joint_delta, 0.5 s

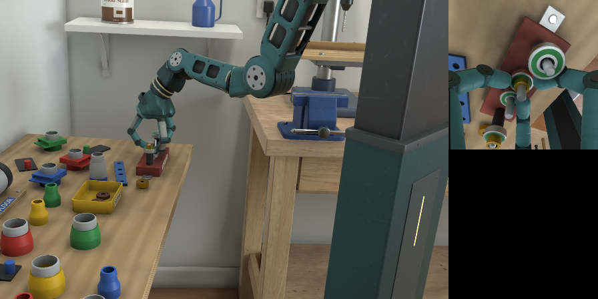R joints -2 15 79 26 -63 136, 517 58 39, 0 0 -100, -77 -64 0, 28, tips 0 -25 137, 19 11 136, -18 10 136. Torso joints 774. Base. Camera -500 880 501, 65 -69 -33, -72 -70 6

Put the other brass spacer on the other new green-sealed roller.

R494496614478404556503t500500500i502501500m498502500 B500500500
